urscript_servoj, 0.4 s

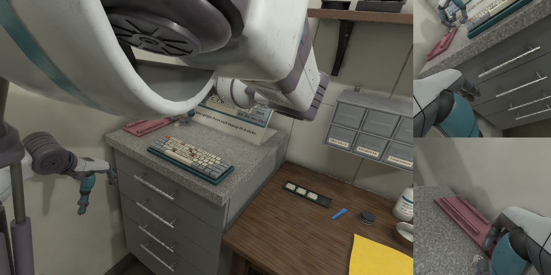R joints 73 18 -82 66 110 -50 -64, 717 134 890, 0 19 -98, -5 98 19, 9, tips 24 37 133, 26 79 135, 9 54 93. L joints -30 19 -9 137 -5 -60 22, 292 200 783, 2 2 -100, -100 1 -2, 119, tips 22 14 152, 30 -130 154, 6 -130 154. Torso joints 560. Base. Camera -162 -305 1332, 84 28 -47, 35 -93 7
servoj([1.2780, 0.3091, -1.4315, 1.1504, 1.9257, -0.8754, -1.1199]) # right
rq_move(235) # right
set_thumb([0.024, 0.037, 0.133]) # right
set_index([0.026, 0.079, 0.135]) # right
set_middle([0.009, 0.054, 0.093]) # right
servoj([-0.5239, 0.3304, -0.1504, 2.3960, -0.0928, -1.0460, 0.3776]) # left
rq_move(0) # left
set_thumb([0.022, 0.014, 0.152]) # left
set_index([0.030, -0.130, 0.154]) # left
set_middle([0.006, -0.130, 0.154]) # left
set_torso([0.560])
set_base([0.000, 0.000, 0.0000])

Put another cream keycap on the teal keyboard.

servoj([1.2679, 0.2975, -1.4440, 1.1214, 1.9440, -0.8654, -1.1517]) # right
rq_move(254) # right
set_thumb([0.024, 0.042, 0.133]) # right
set_index([0.026, 0.073, 0.135]) # right
set_middle([0.009, 0.055, 0.092]) # right
set_thumb([0.021, 0.014, 0.152]) # left
set_base([0.000, 0.000, 0.0002])
